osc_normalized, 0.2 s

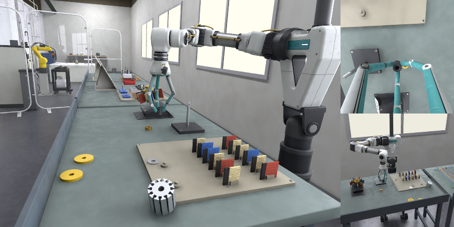R 557 -160 945, 1 0 -100, 92 -40 1, 20, tips 0 -16 198, 14 8 199, -14 8 199. Base. Camera 646 798 1179, -14 -96 -25, -99 13 4

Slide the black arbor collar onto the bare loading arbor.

[-0.268, -0.066, 0.155, 0.005, -0.003, -0.207, 0.94, 0.000, 0.000, 0.000, 0.000, 0.000, 0.000, 0.000, 0.000, 0.000, 0.000, 0.000, 0.000]
